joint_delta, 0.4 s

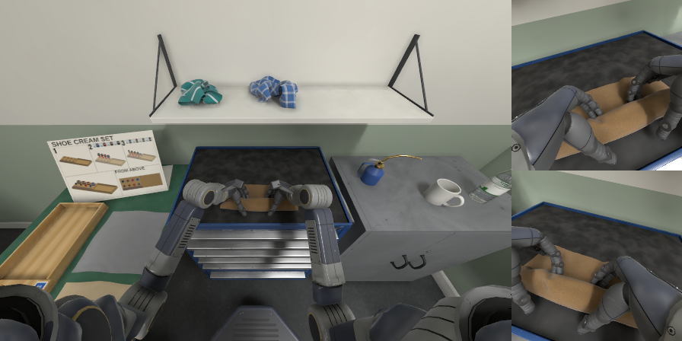R joints -27 15 21 104 13 -78 19, 496 -54 986, -2 47 -88, 100 -4 -4, 64, tips 15 -12 123, 22 70 127, 3 65 126, -12 107 122, -28 103 103. L joints 32 23 -52 102 26 -72 35, 497 42 986, -6 -47 -88, -100 3 5, 63, tips 15 13 123, 21 -65 125, 4 -65 125, -13 -106 121, -28 -103 103. Torso joints 686. Base. Head 0 46. Camera 113 0 1549, 70 0 -72, 0 -100 0

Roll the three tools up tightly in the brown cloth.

R501501501496502497500491t500500501i500489497m501491498r498499500l500501499 L500501500499501499501499t500499500i500500500m500500500r499501500l500499499 B500500500
